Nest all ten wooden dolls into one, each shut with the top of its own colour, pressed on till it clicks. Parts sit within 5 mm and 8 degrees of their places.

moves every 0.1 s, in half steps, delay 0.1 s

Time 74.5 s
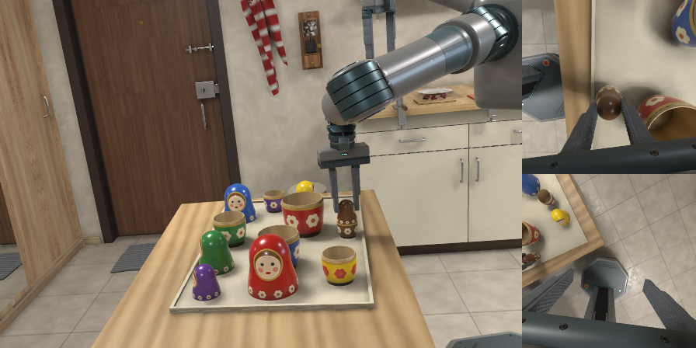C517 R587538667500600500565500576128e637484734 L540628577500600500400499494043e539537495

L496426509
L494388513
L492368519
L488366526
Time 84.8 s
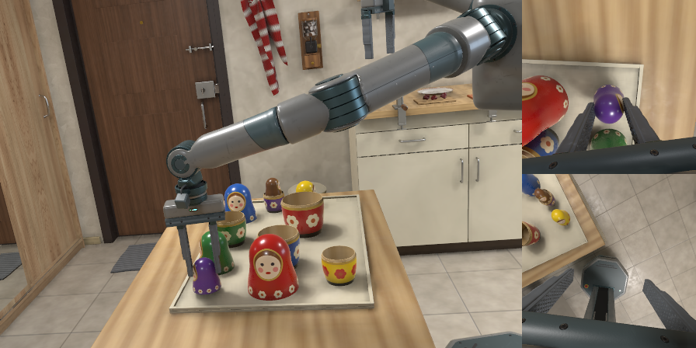C517 R587538667500600500565500576128e638484734 L450630519500600500400500494051e532540505

L526378560
L528382571
L535402589
L539422602
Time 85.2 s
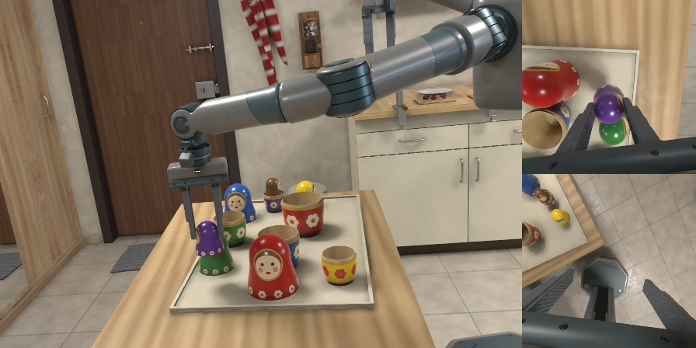C517 R587538667500600500565500576128e638484734 L454611530500600499400500494051e534533501

L545448618
L548466624
L549478630
L550484632
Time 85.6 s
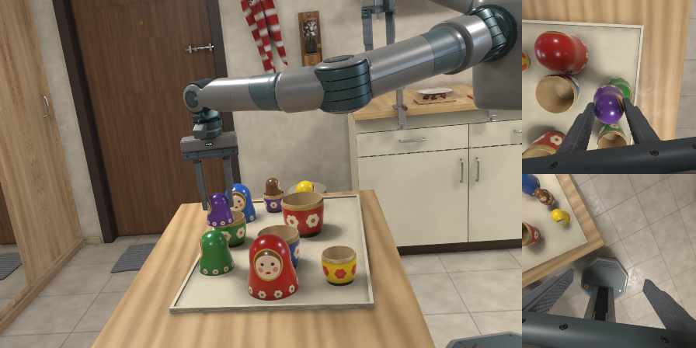C517 R587538667500600500565500576128e638484734 L461604550500600499400500494051e533533503

L550486632
L550488632e471514553
L551486631e466510559
L549486630e468514565
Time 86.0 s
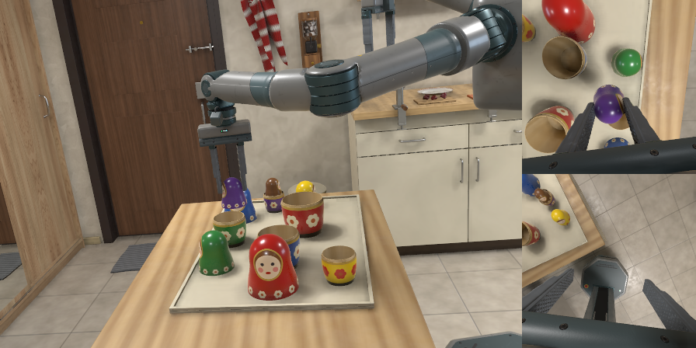C517 R587538667500600500565500576128e638484734 L469602572500600500400500494051e528535511

L551486631e466516571
L550486632
L550488632
L548486631
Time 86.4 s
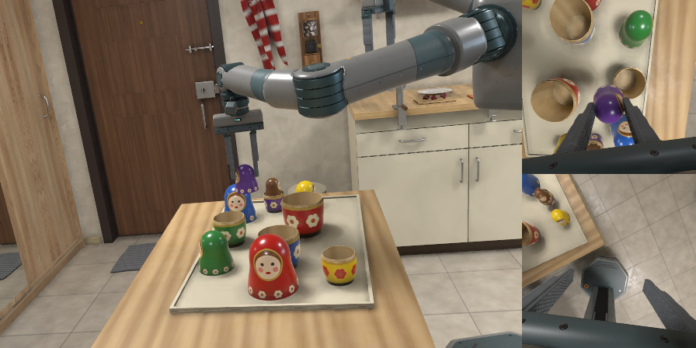C517 R587538667500600500565500576128e638484734 L477600594500600500400500494051e523538523

L549486630
L549486630
L551488631502500501500
L549490630
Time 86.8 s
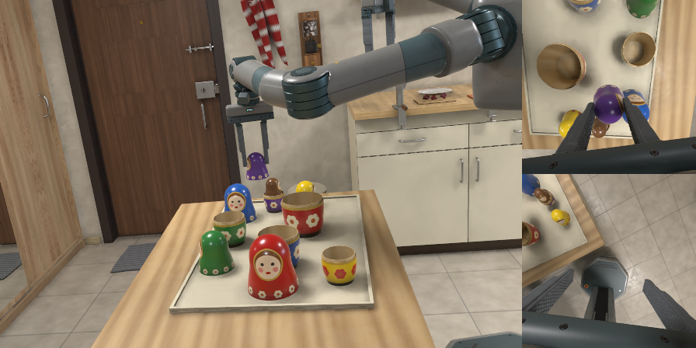C517 R587538667500600500565500576128e638484734 L484599616500600500400500494051e518540538

L548500621
L542512608
L533532581
L523544553
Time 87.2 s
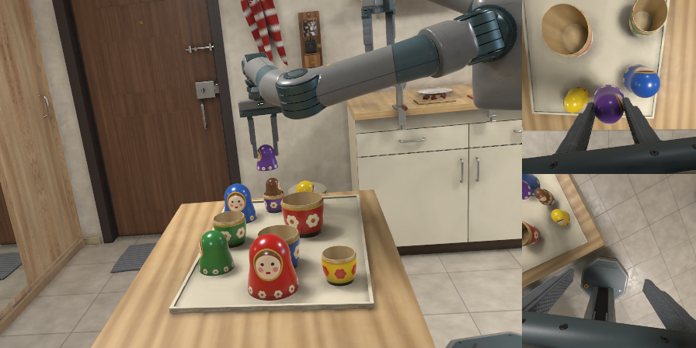C517 R587538667500600500565500576128e637484734 L491600635500600500400500494051e516543554

L513538525
L508522510
hold
hold
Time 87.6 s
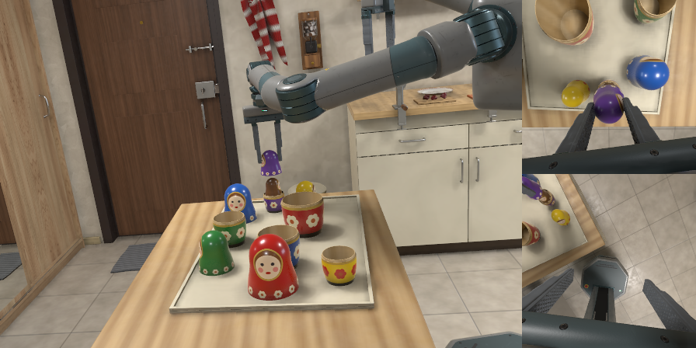C517 R587538667500600500565500576128e637484734 L492606638500600500400500494051e516546556

hold
L502522504
L502548504
L502574504
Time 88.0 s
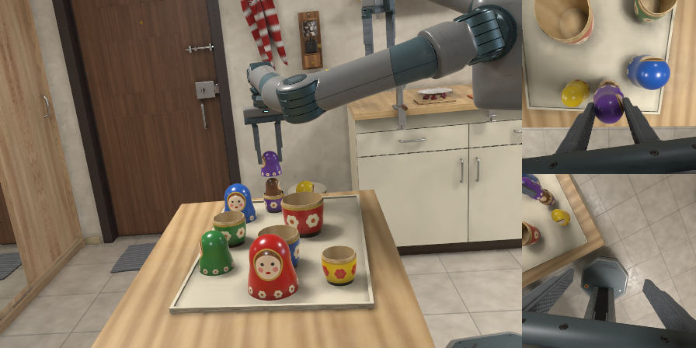C517 R587538667500600500565500576128e638484734 L492609638500600500400500494051e517547556

L503582502
L504574500
L504560500
L503546499
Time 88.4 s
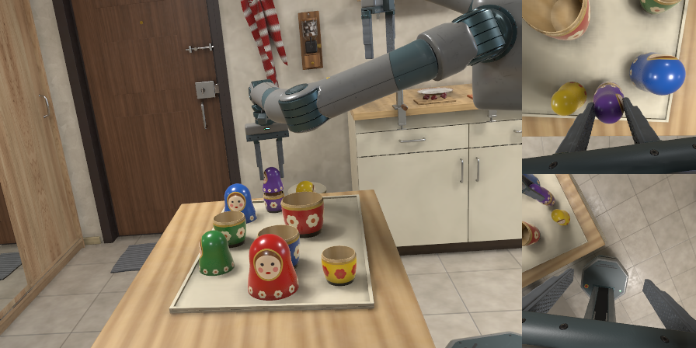C517 R587538667500600500565500576128e637484734 L492622638500600500400500494051e518553557

L503536499
L503524499
hold
hold
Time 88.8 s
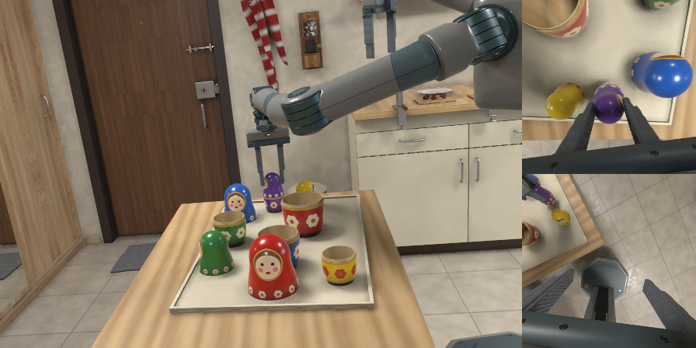C517 R588537667500600500565500576128e637484734 L492624639499600501400500494051e518554557

hold
L504492493
L507466485
L511436476
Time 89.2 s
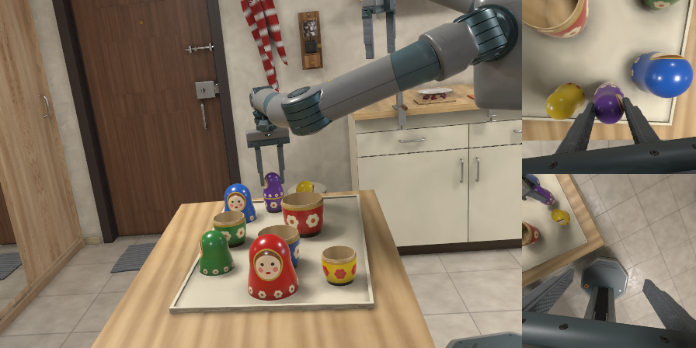C517 R587538667500600500565500576128e637484734 L493624638500600500400500494051e518554556

L512408470
L519388460
L521378449
L524380434
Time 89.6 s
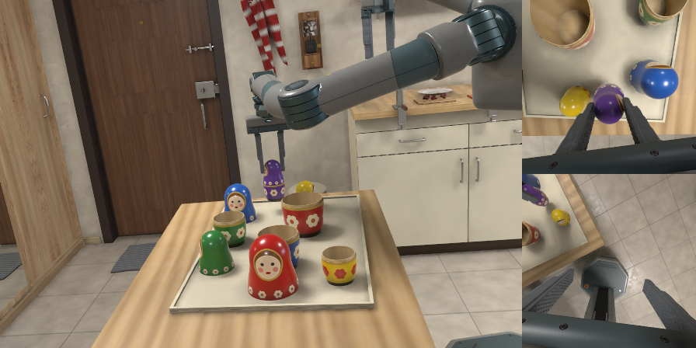C517 R587538667500600500565500576128e638484734 L494607632499600501400500494051e517547549

L524392418
L530420398
L534448381
L539472370
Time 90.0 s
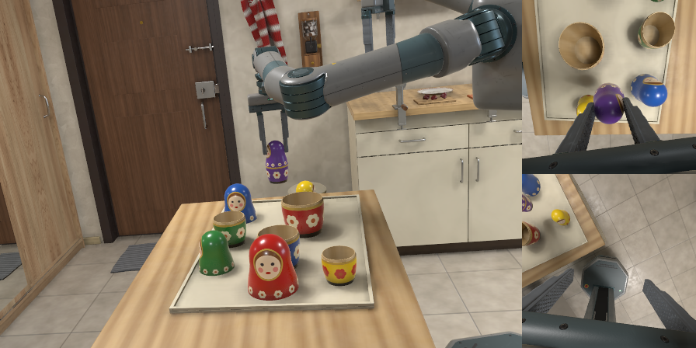C517 R587538667500600500565500576128e638484734 L499593617499600501400499494051e519540534

L540488364
L544496362
L543498364
L543500364
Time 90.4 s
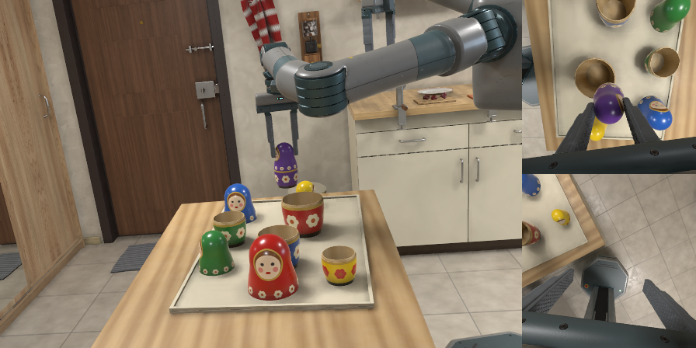C517 R587538667500600500565500576128e638484734 L505592594500600501400500494051e528535512

L540500364
L541500362
L541500362
L541500362
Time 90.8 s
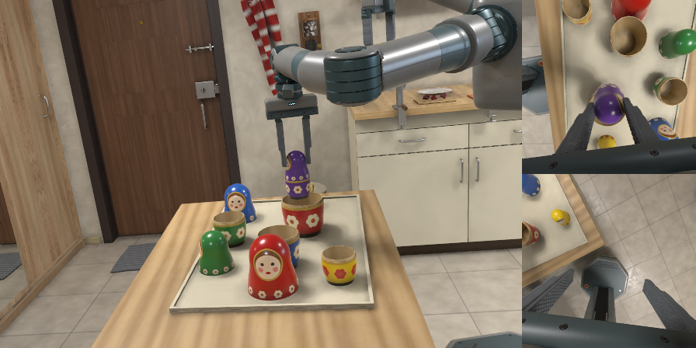C517 R587538667500600500565500576128e638484734 L511593571500600501400500494051e542526491

L543500364
L543500364e611430413
L543500364e615436422
L540500364
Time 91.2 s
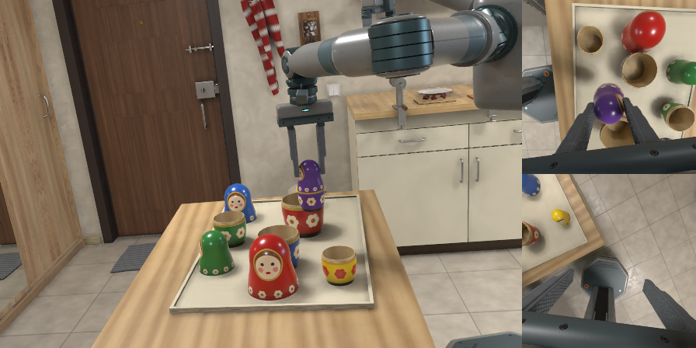C517 R587538667500600500565500576128e638484734 L518593548500600500400500494051e561513475

L540502364
L539512370
L536522382
L530540410
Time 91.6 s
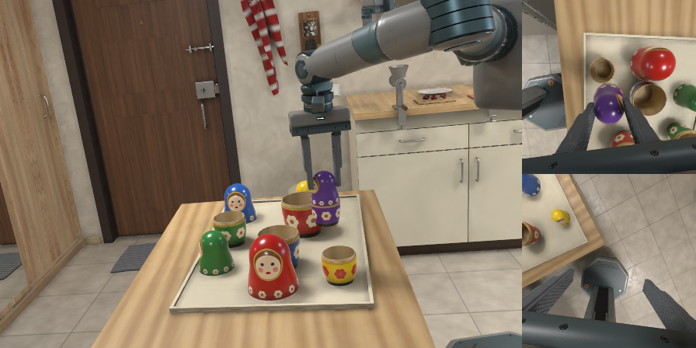C517 R587538667500600500565500576128e638484734 L524595526500600501400500494051e580504466

L520550439e531494489
L512540467
hold
hold
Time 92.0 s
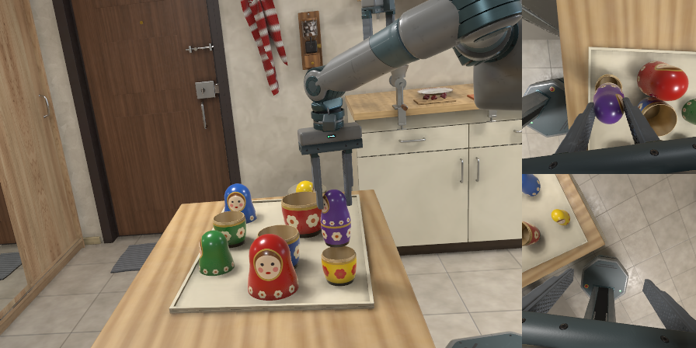C517 R587538667500600500565500576128e638484734 L526602518500600500400500494051e584503465

L504498500
hold
hold
hold
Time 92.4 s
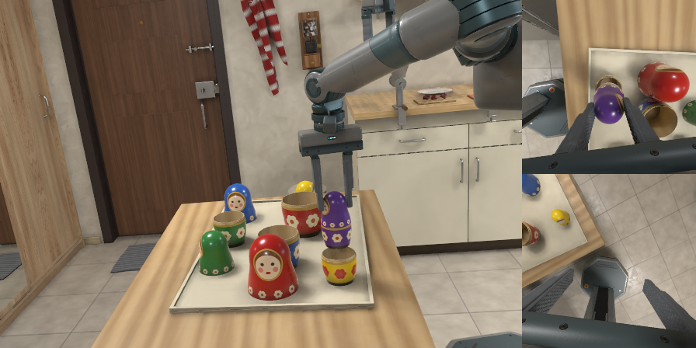C517 R587538667500600500565500576128e638484734 L526602518500600500400500494051e584503465

hold
L503520499
L504544498
L505568496
L504576498
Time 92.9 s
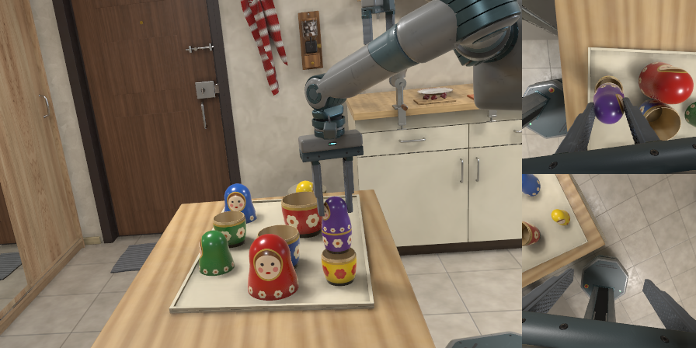C517 R587538667500600500565500576128e638484734 L526608518500600500400500494051e582504465

L504574498
L503568499
L503552499
L503534502
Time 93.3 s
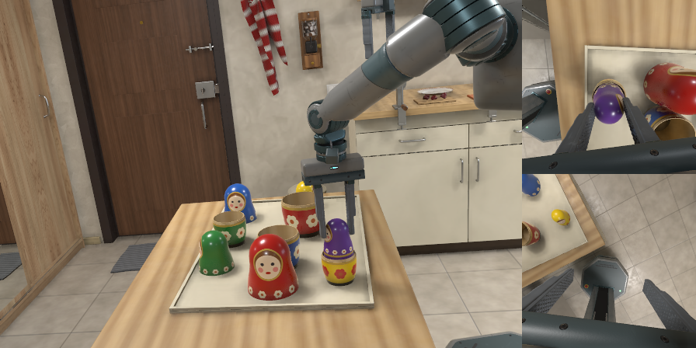C517 R587538667500600500565500576128e638484734 L526621518500600500400500494051e577506467

L504516500
hold
hold
hold
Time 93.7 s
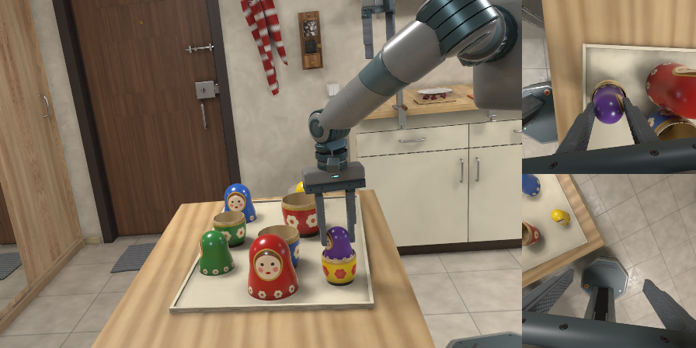C517 R587538667500600500565500576128e638484734 L526623518500600500400500494051e576507468

L503498499500500500525
hold
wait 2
L502492501
L503468502e513500494
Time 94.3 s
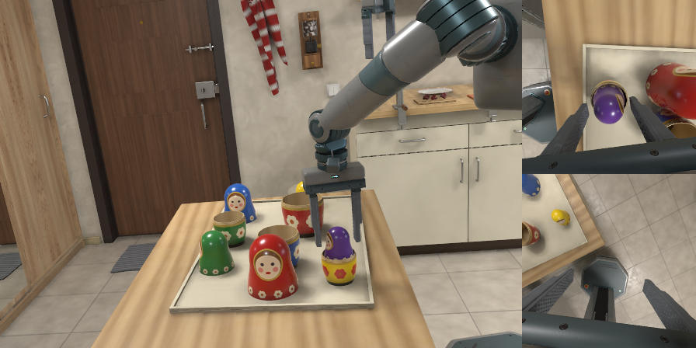C517 R587538667500600500565500576128e638484734 L526623518500600500400500494076e575507468

L505436503e529492488
L503404509
L504388519
L499402545
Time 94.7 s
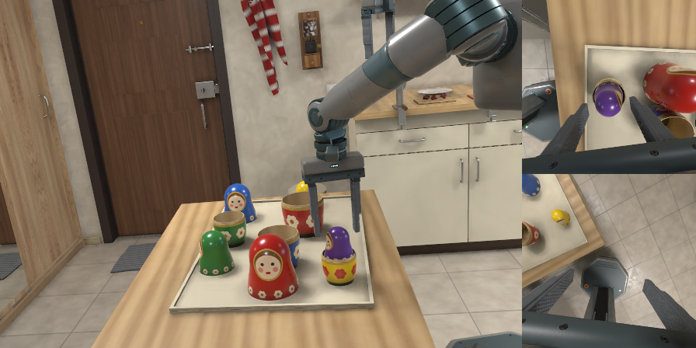C517 R587538667500600500565500576128e638484734 L526613519500600500400500494076e581504466

L498428573
L494464605
L492488626
L491504639
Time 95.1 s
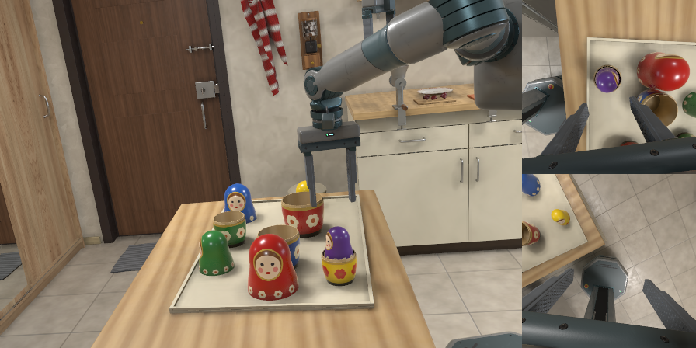C517 R587538667500600500565500576128e638484734 L526602531500600500400500494076e573507469

L492510645
L494510646
L495512647
L495512644
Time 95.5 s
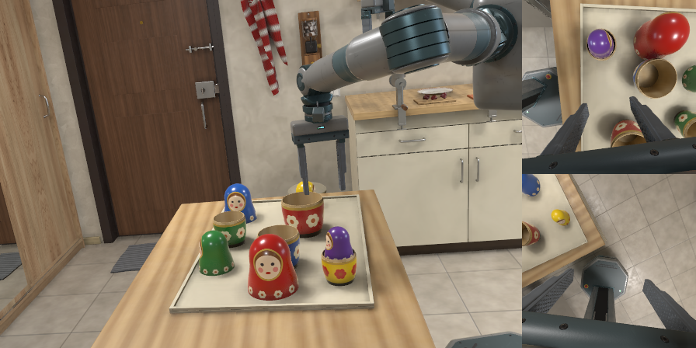C517 R587538667500600500565500576128e638484734 L524603555500600500400500494076e554519480

L494512646
L492512645
L494510646e404572626
L494510646e412562632
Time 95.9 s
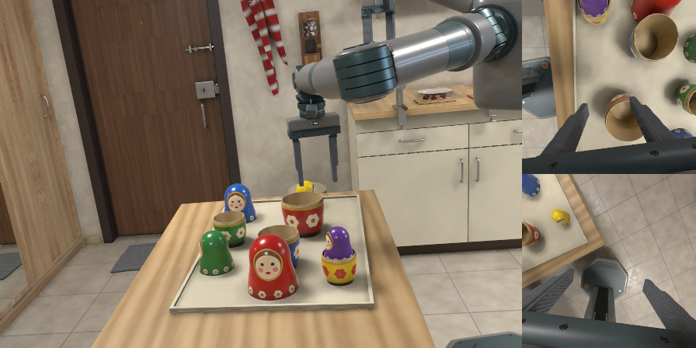C517 R587538667500600500565500576128e638484734 L522606579500600500400500494076e536532498

L494510646
L495512644
L495512644
L493512643
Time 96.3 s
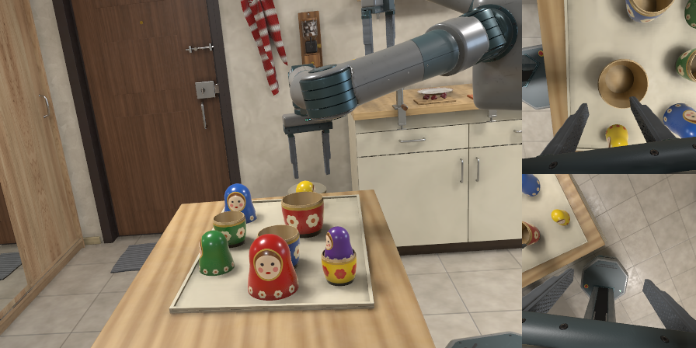C517 R587538667500600500565500576128e638484734 L520608603501600500400500494076e524541521

L492512645
L494518639
L494528630
L497542600
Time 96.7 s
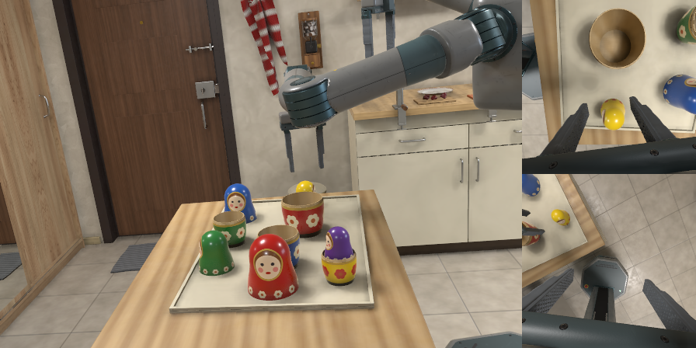C517 R587538667500600500565500576128e637484734 L519611627501600500400501494076e518548544

L498552570e497528572
L500542536
hold
hold
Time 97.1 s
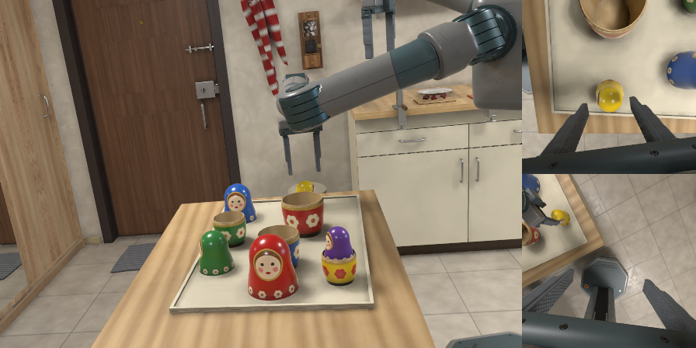C517 R587538667500600500565500576128e637484734 L518619638500600500400500494076e518551553

hold
hold
hold
L502518504
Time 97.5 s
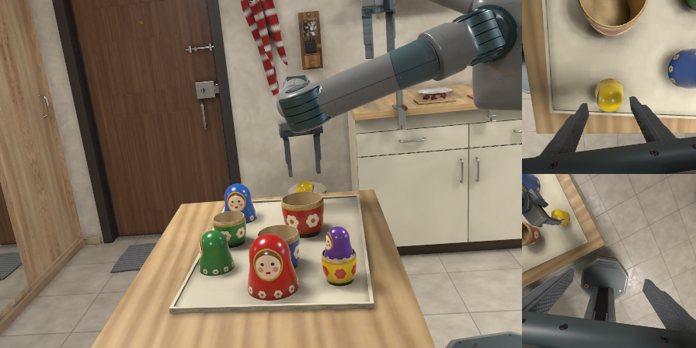C517 R587538667500600500565500576128e637484734 L518619638500600500400500494076e518551553

L501538506
L502560504
L503568502
L503568499
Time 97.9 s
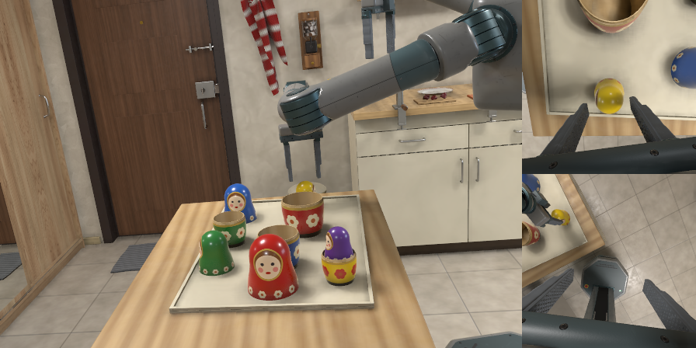C517 R587538667500600500565500576128e637484734 L518626639500600500400500494076e519555554

L504558500
L502536501
L503518502
hold
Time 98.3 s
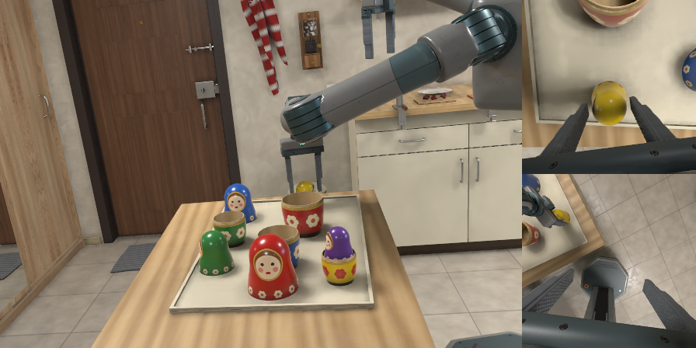C517 R587538667500600500565500576128e637484734 L518635639500600500400500494076e520559554

hold
hold
L503496499500500500460
L503496499500500500460
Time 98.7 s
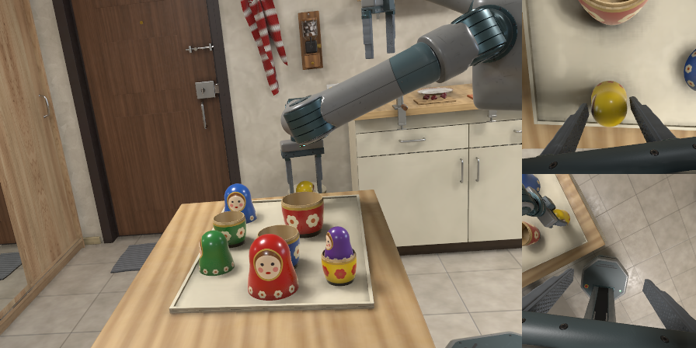C517 R587538667500600500565500576128e637484734 L518636639500600500400500494074e520559554

L503496499500500500460
L503498499500500500490
L503494499500500500490
L504470493500500500490
L504442486
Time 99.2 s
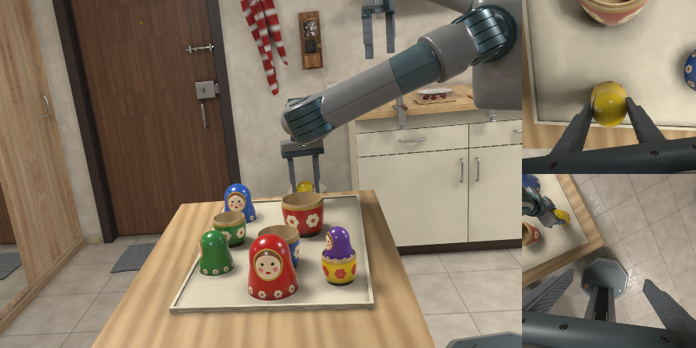C517 R587538667500600500565500576128e637484734 L518635639500600500400500494061e520558554

L504408476
L505386467
L505374456
L507376445
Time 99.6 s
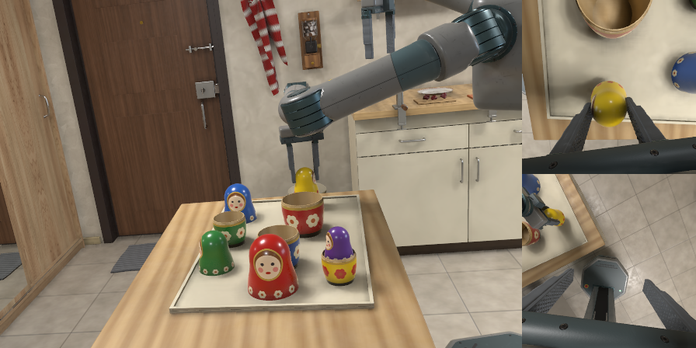C517 R587538667500600500565500576128e637484734 L518618634500600501400500494061e518551548

L509392427
L510412407
L511438388
L512460374
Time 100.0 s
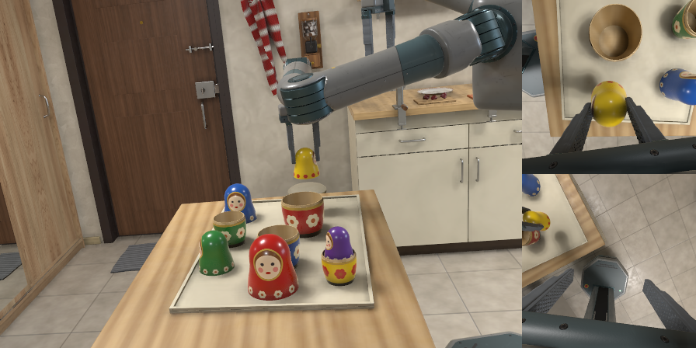C517 R587538667500600500565500576128e637484734 L519602620500600501400500494061e519542535

L512474367
L513482366
L514482364
L513484366
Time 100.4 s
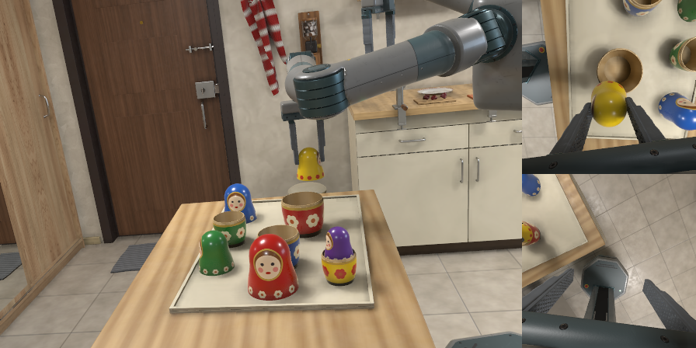C517 R587538667500600500565500576128e638484734 L521599598500600501400500494061e527536513

L512482364
L513484366
L512482364
L513482366
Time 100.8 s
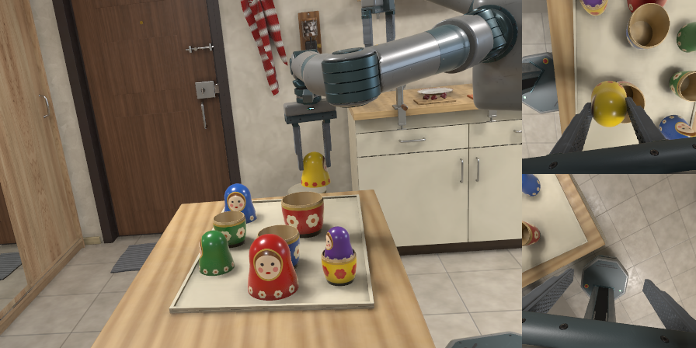C517 R587538667500600500565500576128e638484734 L522597575500600501400500494061e541527492

L513482366
L513482366e608438410
L514482364e610444421
L512484364e612448430
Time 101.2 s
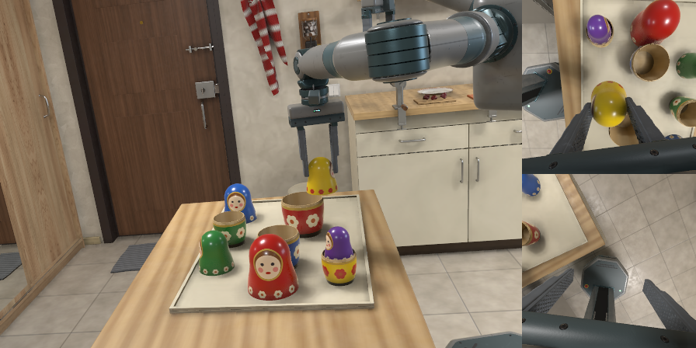C517 R587538667500600500565500576128e638484734 L524594553500600501400500495061e559516476

L512484364
L513488366
L512496374
L512508386
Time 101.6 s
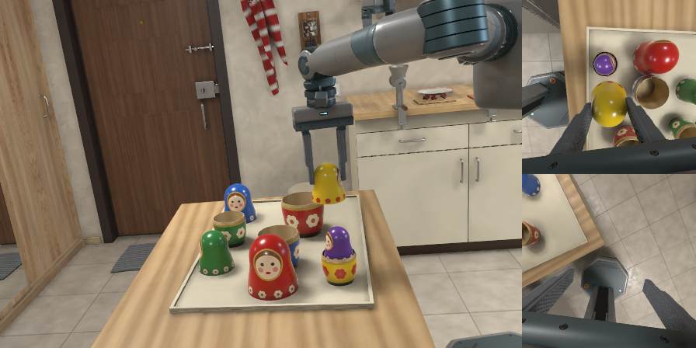C517 R587538667500600500565500576128e638484734 L525592530500600501400500494061e579507466

L509528416
L506542442
L504536472
hold
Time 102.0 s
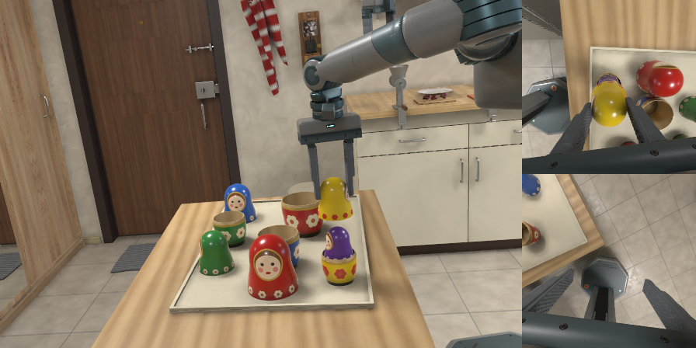C517 R587538667500600500565500576128e638484734 L526598519501600501400501494061e586504464

L502504497
hold
hold
hold
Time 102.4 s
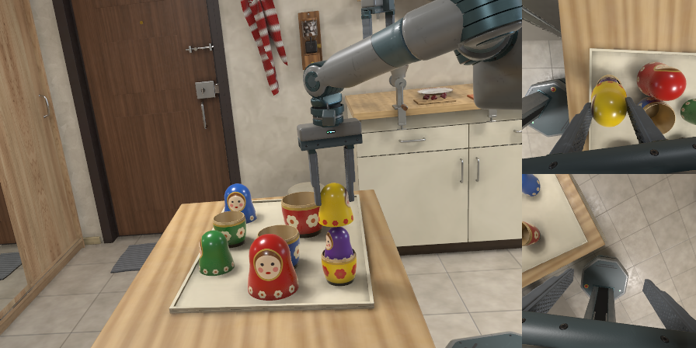C517 R587538667500600500565500576128e638484734 L526599518500600500400500494061e586504464

L503520499e492512502
L504542498e486516503
L504564498
L504572498
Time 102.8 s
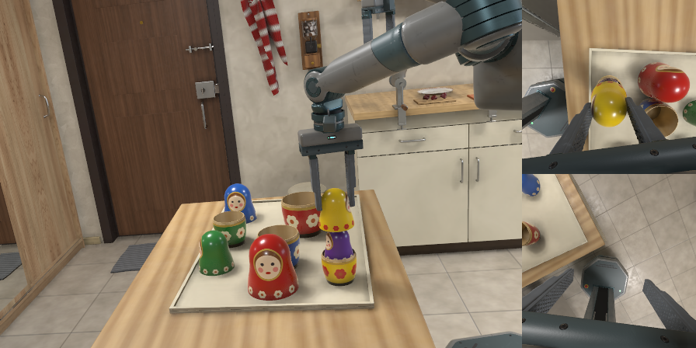C517 R587538667500600500565500576128e638484734 L526605518501600500400501494061e584506464

L503576499
L503572499499500502500
L503560499
L503546499
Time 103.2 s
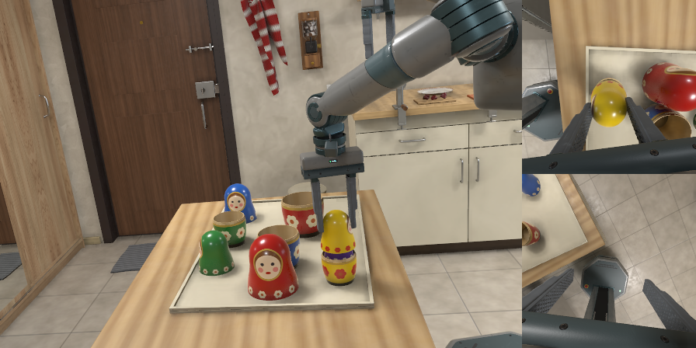C517 R587538667500600500565500576128e638484734 L526617518500600500400500494061e579508466

L503534499
L504528500
L504522500
L503522499
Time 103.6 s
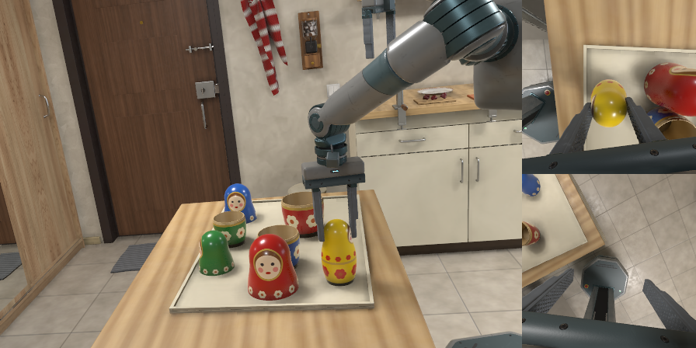C517 R588538667500600500565500576128e638484734 L526620518499600500400499494061e577508466

hold
hold
L502494501e504506498
L502466504e517500492
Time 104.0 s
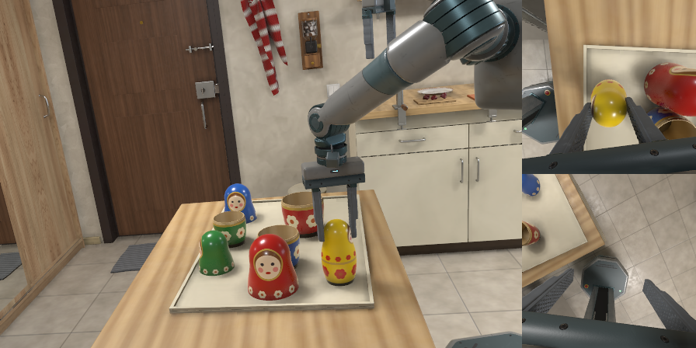C517 R587538667500600500565500576128e637484734 L526620518500600500400500494061e577509466

L498426506e529492488
L495388511e531486489
L494366517
L486362525
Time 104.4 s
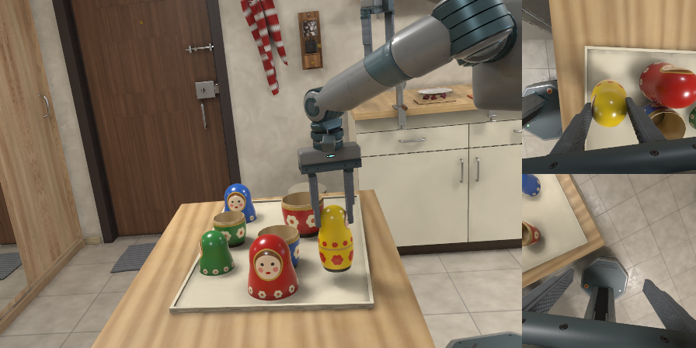C517 R587538667500600500565500576128e638484734 L525606519500600500400500494061e582507465

L470374535
L454390549
L434420565
L422448580e397542545
